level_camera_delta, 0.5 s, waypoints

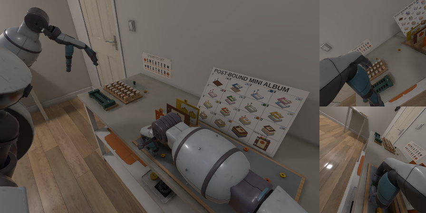R -60 561 490, -1 100 3, -47 -3 88, 4, tips 24 39 133, 27 73 135, 9 55 93. L -423 270 823, 0 100 0, -76 0 -65, 119, tips 21 14 152, 30 -130 154, 6 -130 154. Base. Camera 1353, -2 55 83, 100 3 0

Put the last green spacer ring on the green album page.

R500495500500500500496t501506498i501493498m500499496 L500500500 B500500500
